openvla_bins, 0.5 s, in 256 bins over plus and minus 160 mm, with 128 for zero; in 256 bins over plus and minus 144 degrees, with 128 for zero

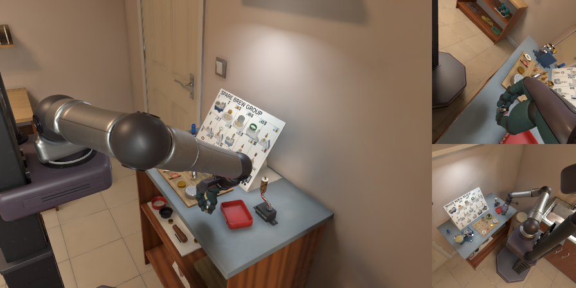R -29 209 950, -1 89 45, -66 -35 67, 11, tips 14 33 124, 23 57 125, 6 61 125, -10 43 57, -22 41 51. Base. Camera 713, 6 -87 -49

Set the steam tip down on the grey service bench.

125 150 139 128 128 128 0 128 128 128 128 128 128 128 128 128 128 128 128 128 128 128 128 128 128
